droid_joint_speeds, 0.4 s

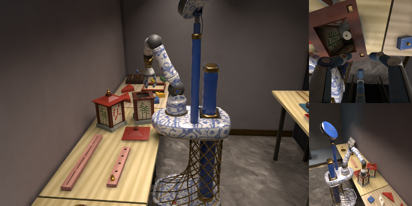R joints -13 22 -77 117 25 61 42, 286 -281 263, 0 3 -100, -48 -88 -3, 50, tips 0 -33 146, 28 17 146, -29 17 147. Torso joints 578. Base. Camera -4 1629 920, 12 -91 -39, -99 -12 -3

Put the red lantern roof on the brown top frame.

[0.01, 0.01, 0.01, -0.01, 0.01, 0.00, 0.00, 0.65, 0.000, 0.000, 0.000, 0.000, 0.000, 0.000, 0.000, 0.000, 0.000, 0.000, -0.028, 0.072, 0.000]
